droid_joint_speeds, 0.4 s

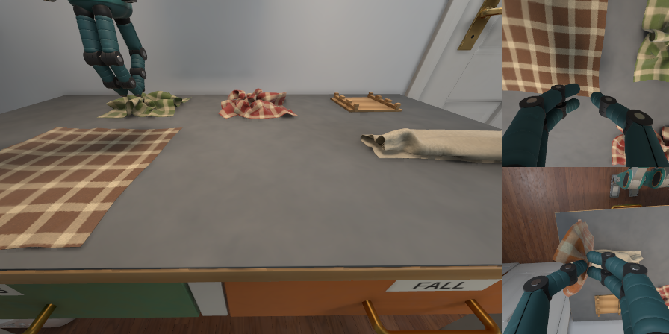R joints 103 120 -61 118 116 -100 -63, 343 -429 425, 0 0 -100, 0 100 0, 0, tips 0 -6 142, 12 9 145, -12 9 145. L joints 101 67 -69 103 -87 89 59, 511 197 272, 1 0 -100, 100 0 1, 14, tips 0 16 145, 12 -15 146, -12 -15 147. Torso joints 406. Base. Head 0 35. Camera 187 0 329, 82 0 -57, 0 -100 0

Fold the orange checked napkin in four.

[-0.09, 0.19, -0.14, -0.15, -0.06, 0.10, -0.39, 1.00, 0.000, 0.000, 0.000, 0.000, 0.000, 0.000, 0.000, 0.000, 0.000, 0.00, 0.00, 0.00, 0.00, 0.00, 0.00, 0.00, 0.89, 0.000, 0.000, 0.000, 0.000, 0.000, 0.000, 0.000, 0.000, 0.000, 0.000, 0.000, 0.000, 0.000, 0.00, 0.00]
